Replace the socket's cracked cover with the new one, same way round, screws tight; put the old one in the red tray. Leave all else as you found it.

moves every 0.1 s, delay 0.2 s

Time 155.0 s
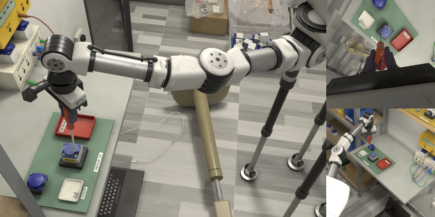C552 R438706404493600497428496569022e530670414

hold
R499500499
hold
R499501500
R499504500
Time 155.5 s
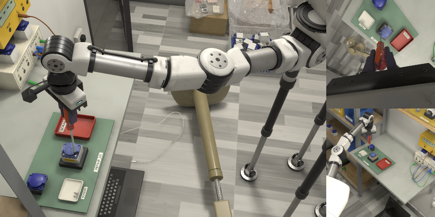C552 R438706403493600498428496569022e529671414

R499506500
R500507500
R499508500500497500500e502501497
R498509500502478500500e501501499
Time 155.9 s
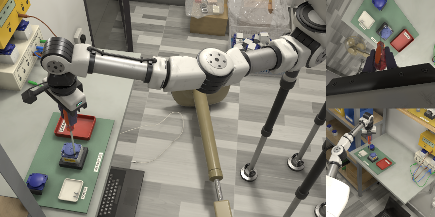C552 R438707403493600497428497569022e529671414

R498509500504457500500e499502500
R497509500505445500500e500504501
R497508499506442500500e500504501
R497509499506441500500e500504501
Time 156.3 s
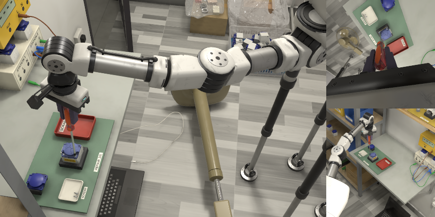C552 R438707404492600497404494527022e529670415

R498509499506441500500e501504500
R498509499506441501500
R498509499506442500500
R498509499506442500500
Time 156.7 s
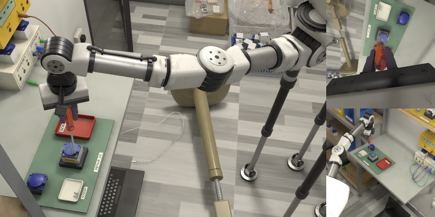C552 R437707403492600497410492457022e529670415

R498509500506442500500
R498509499506441500500
R498509499506441500500e502502499
R499509499506441501500e501502495
